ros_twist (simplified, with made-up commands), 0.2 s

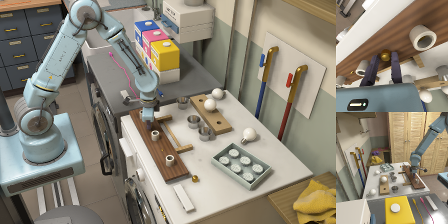R 474 -50 54, -1 -1 -100, 40 92 -1, 29. Base. Camera 134 -1005 883, 32 72 -61, 91 -41 0

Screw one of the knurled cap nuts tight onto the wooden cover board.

twist: {linear: {x: -0.030, y: 0.004, z: 0.001}, angular: {x: 0.04, y: -0.03, z: 2.11}}
gripper: {position: 0.029}
cmd_vel: {linear: {x: 0.000, y: 0.000}, angular: {z: 0.00}}
